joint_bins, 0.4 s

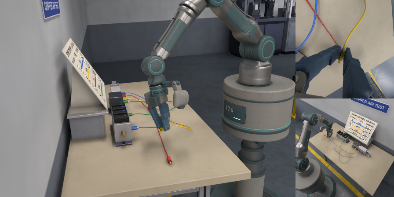R joints -3 45 92 16 47 -31, 613 76 75, -8 20 -98, -36 91 21, 12. Torso joints 207. Base. Camera 1142 928 554, -44 -83 -33, -87 48 -4

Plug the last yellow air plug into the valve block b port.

155 125 137 135 118 153 0 128 128 128 128
